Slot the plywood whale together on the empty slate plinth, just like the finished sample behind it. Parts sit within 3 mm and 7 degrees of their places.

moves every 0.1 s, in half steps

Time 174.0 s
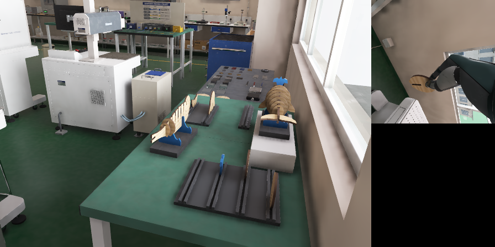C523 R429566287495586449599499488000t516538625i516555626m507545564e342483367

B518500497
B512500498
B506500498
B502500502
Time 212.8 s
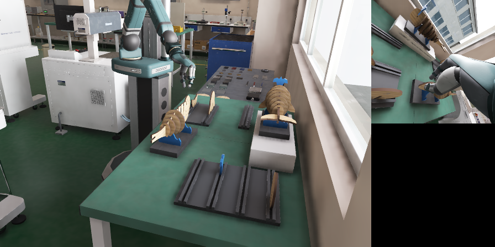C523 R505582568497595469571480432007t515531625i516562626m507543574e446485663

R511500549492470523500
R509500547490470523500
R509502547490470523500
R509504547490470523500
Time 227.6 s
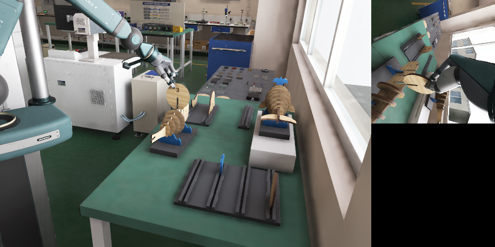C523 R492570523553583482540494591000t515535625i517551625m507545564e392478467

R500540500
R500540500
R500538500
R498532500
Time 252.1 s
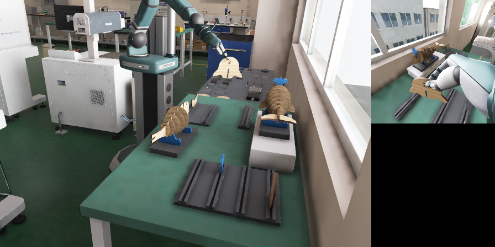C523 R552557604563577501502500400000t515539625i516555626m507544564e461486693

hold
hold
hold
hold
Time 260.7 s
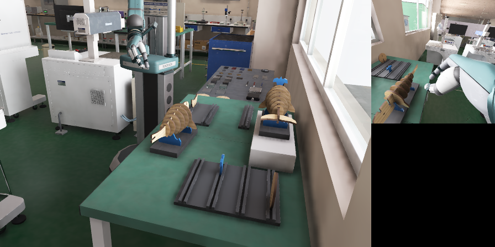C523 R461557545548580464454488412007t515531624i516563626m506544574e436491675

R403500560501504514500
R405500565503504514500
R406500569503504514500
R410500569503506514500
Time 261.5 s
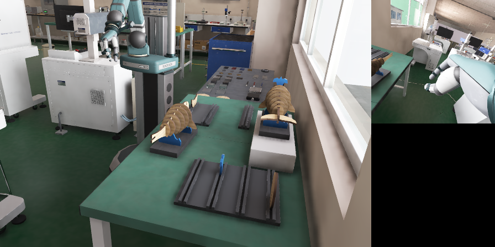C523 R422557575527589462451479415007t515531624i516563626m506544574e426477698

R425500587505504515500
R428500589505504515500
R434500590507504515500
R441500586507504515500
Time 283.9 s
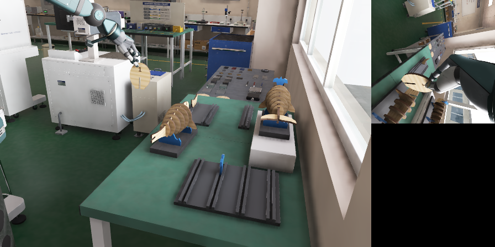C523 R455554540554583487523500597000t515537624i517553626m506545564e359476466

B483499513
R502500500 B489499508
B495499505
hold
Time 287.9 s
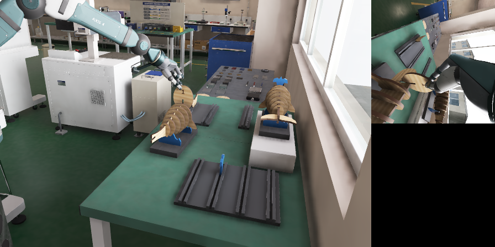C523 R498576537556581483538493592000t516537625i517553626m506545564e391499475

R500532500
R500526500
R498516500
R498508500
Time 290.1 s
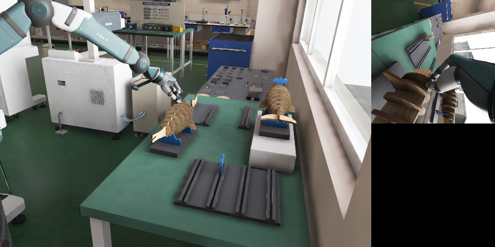C523 R498591536558580483537493593000t514537624i516554626m506545564e395505477

Rt500497500i500502500
Rt501495500i500504500
Rt502492500i499513500m500499502
Rt503492501i499511499m500499505
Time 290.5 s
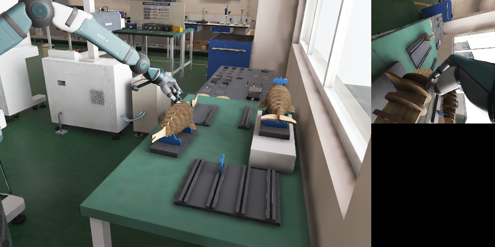C523 R498592536558580483537493593005t515532624i516560627m506544565e395505477

Ri499507498m500500506
Ri500500499m500500502
R496490500t500499500i500498500m500500502
R494476501m500500502
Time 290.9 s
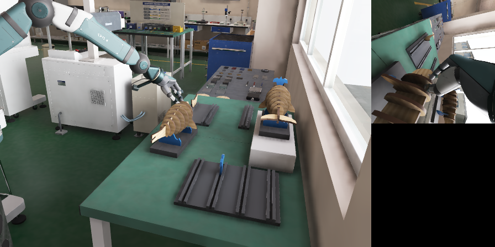C523 R497591536558580483537493593009t516529624i516562626m506544569e395505477

R495460493t500501500i499500500m500499504
R498448478500504500500t499501500m500499504
R507452450500508502500i500501500m500500502
R514470421498512504500m500500502
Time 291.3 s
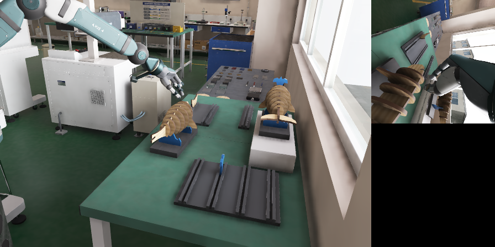C523 R497582532557580482539493592008t515530624i515563626m507543573e391499474

R518490401495514506500t500501500
R519498393496514504500
R515500393496514504500
R511498395495514506500
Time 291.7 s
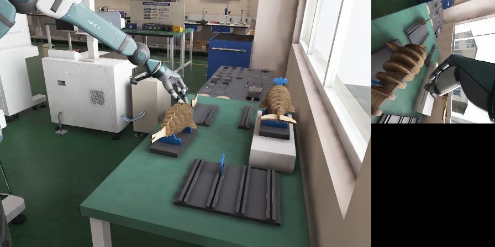C523 R500581511553581474548497588007t515531624i516563626m507543574e391495466

R508498408495512506500
R505500430498510504500
R503502456
hold
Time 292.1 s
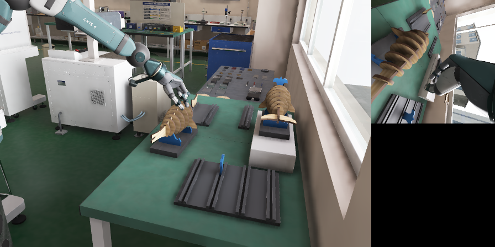C523 R501581496548582469554500584007t515531624i516563626m507543575e390493461

hold
R500500498500500500500
hold
B501500499
B505500495
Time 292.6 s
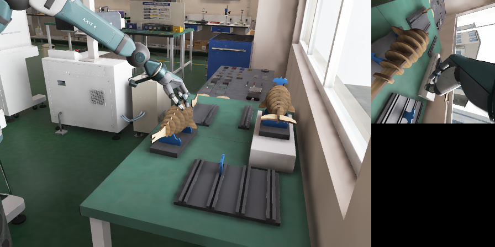C523 R501581496548582469554500584007t515531624i516563626m507543575e390493460

B511500490
B518500484
B524500480
R500500500 B530499475
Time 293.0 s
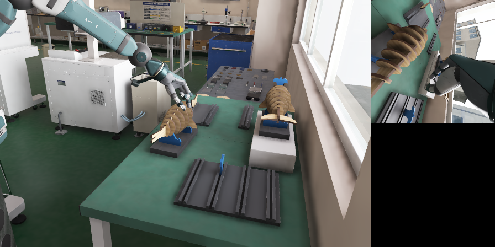C523 R503581495547582466559500581007t515531624i516563626m507543575e391493465

B535499469
B541499465
R500500500 B546499461
B552498455
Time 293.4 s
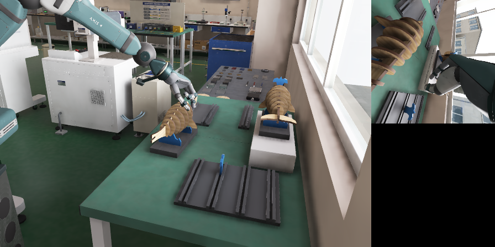C523 R507581495543582461567500574007t515531624i516563626m507543575e392493476

B556497449
B560497446
R502500500 B563497445
B567497442
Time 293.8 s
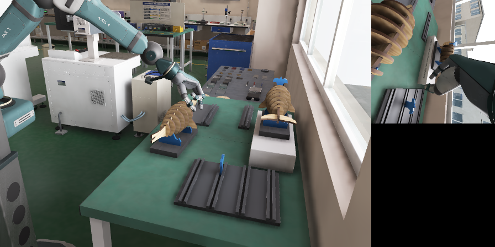C523 R512581493537582456576500565007t515531624i516563626m507543575e396493491

R500500498 B570496437
B573496435
B575495433
B576495433
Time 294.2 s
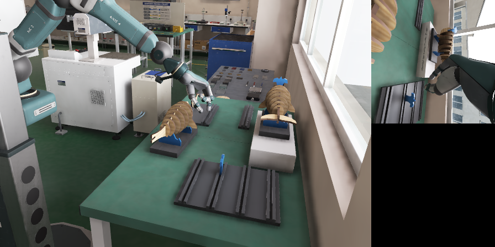C523 R519581488527582449588500547007t515531624i516563626m507543575e404493509

B577495432
B578495433
B578495431
B577495432
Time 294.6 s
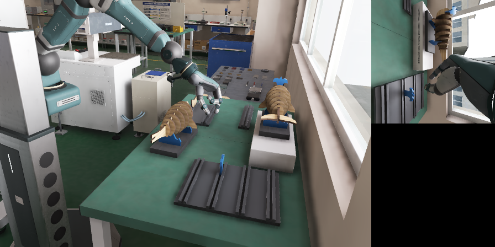C523 R525581484517582445596500529007t515531624i516563626m507543575e416493527

B576495433
B575495434
B573495436
B571495439
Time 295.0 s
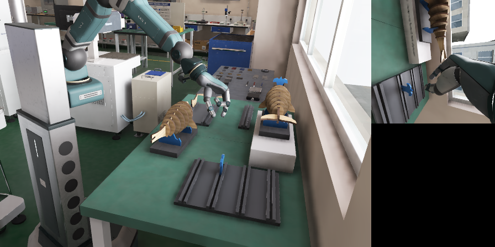C523 R530581478506582443600500510007t515531624i516563626m507543575e431493541

B567496442
B564496445
B560496447
B556497451
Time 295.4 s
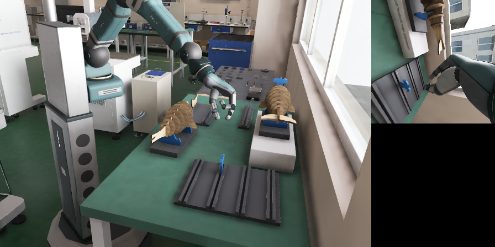C523 R532581473497582442600500495007t515531624i516563626m507543575e446493551

B551497457
R500500500 B547497461
B542498465
B536498472
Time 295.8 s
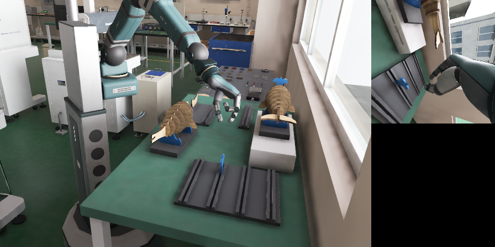C523 R535581468489582443598500482007t515531624i516563626m507543575e458493556

B530499477
B524499482
R500500502 B518499488
B512499491
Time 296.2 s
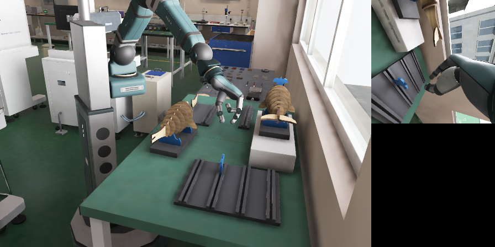C523 R536581466486582444597500477007t515531624i516563626m507543575e465493559

B506499496
hold
hold
hold
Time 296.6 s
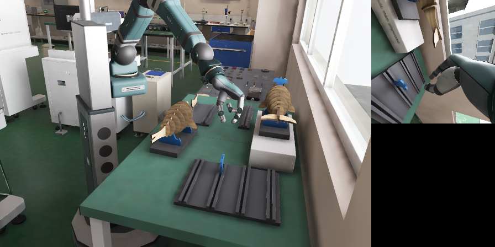C523 R536581467487582444597500476007t515531624i516563626m507543575e466492559

hold
hold
hold
hold
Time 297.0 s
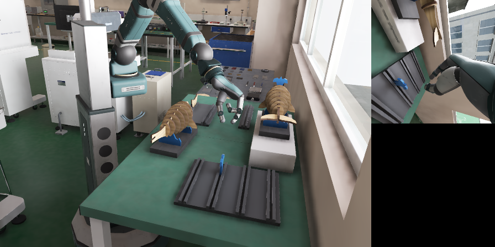C523 R536581466486582444597500476007t515531624i516563626m507543575e466492559

hold
R497520492500502500500
R496542483
R493568471500504500500
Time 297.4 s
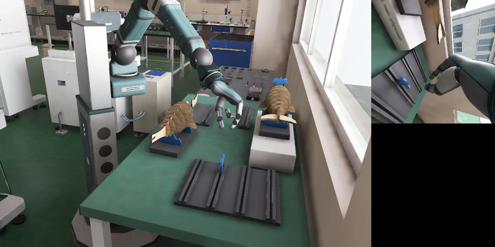C523 R535587464486582444597500475007t515531624i516563626m507543575e467495557

R491580467500504500500
R489574469500504500500
R492556477500504500500
R495530487
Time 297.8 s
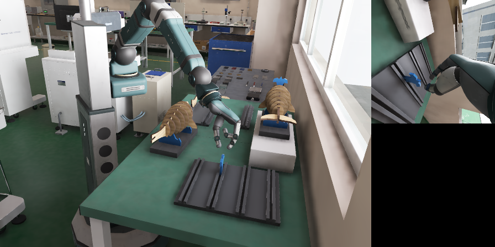C523 R533600458484582445596500472007t515531624i516563626m507543575e470503550

R498512496
hold
hold
hold
R500514502
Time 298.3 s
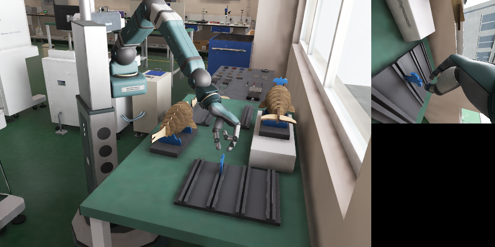C523 R533601458484582445596500472007t515531624i516563626m507543575e471504549

R500530502498500498500
R500542500
R500544500
R498544500
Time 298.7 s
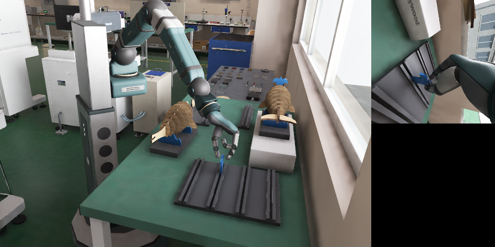C523 R533610458484582444596499472007t515531624i516563626m507543575e472508547

R500538500
R500524500
R500510500
hold
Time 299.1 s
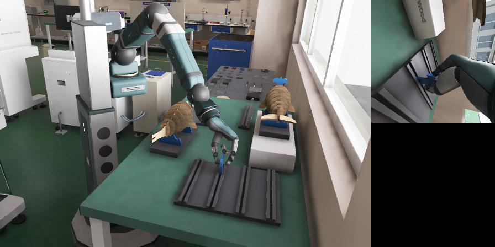C523 R533614458484582444596499472007t515531624i516563626m507543575e473511545

hold
Rt500505500i500495500
hold
Rt500505500i500494500
Rt500505500i501494500
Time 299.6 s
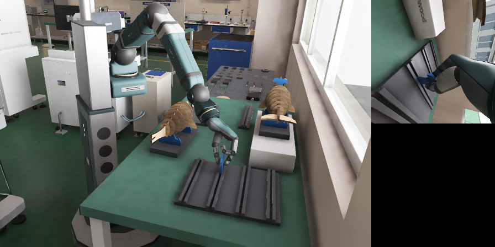C523 R533614458484582444596499472000t515535624i516558626m507543575e473511545

Rt500504500i501494500
Rt500504500i501494500
Rt500502499i500496499m500500499
Rt501505498i501494497m500500497
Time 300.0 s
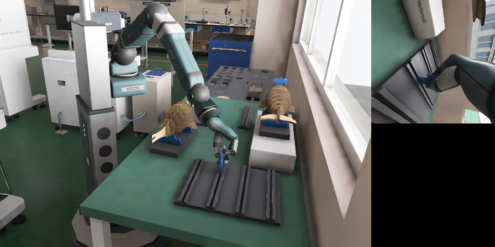C523 R533614458484582444596499472000t515537625i516554626m507543574e473511545

Rt501506498i501495498
Ri501498499m500500497
R500500500i500499499m500500497
R500488502i500499499m500500497
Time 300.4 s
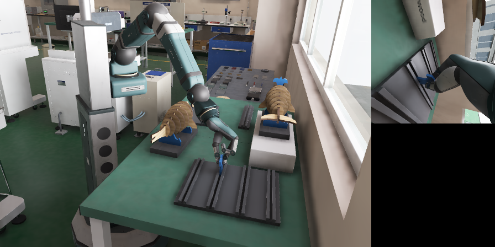C523 R533614458484582444596499472000t515535625i517552626m507543571e473511545

R500470502
R500442500i500499499m500500497
R500420500
R500402500
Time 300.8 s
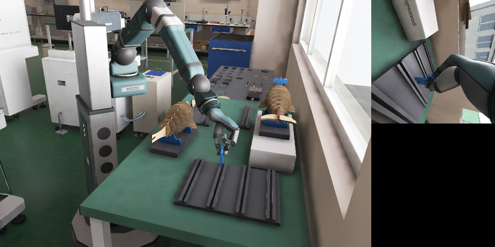C523 R533603458485582444596499472000t515535625i517552626m507543567e471505549

R500394500
R498390500
R498396500
R498414500
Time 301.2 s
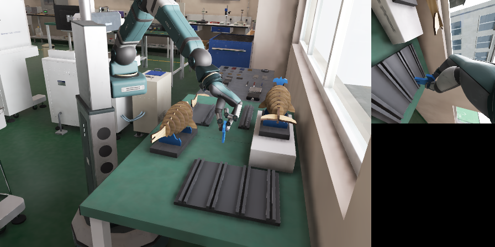C523 R533582458485582444596499472000t515535625i517552626m507543567e466496555

R500438498
R500466498
hold
R500498500
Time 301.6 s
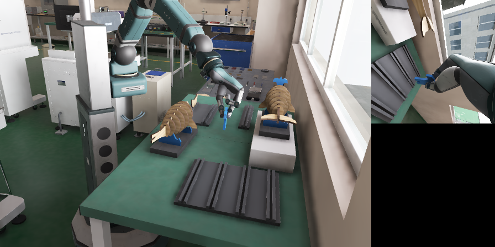C523 R533573458484582444596499472000t515535625i517552626m507543567e465493557

hold
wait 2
R500494500
R500490500
R500490500
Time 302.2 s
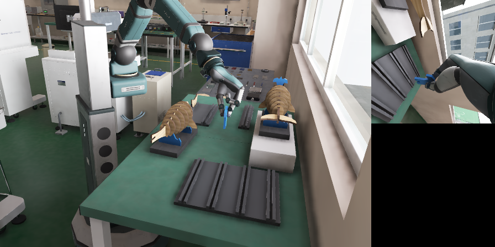C523 R533572458484582444596499472000t515535625i517552626m507543567e464493558

hold
hold
hold
B499500502
B495500506
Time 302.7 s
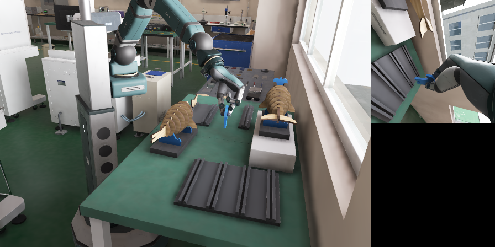C523 R534572458485582444596499472000t515535625i517552626m507543567e464493558

B488500512
B481500516
B474500518
B468500522
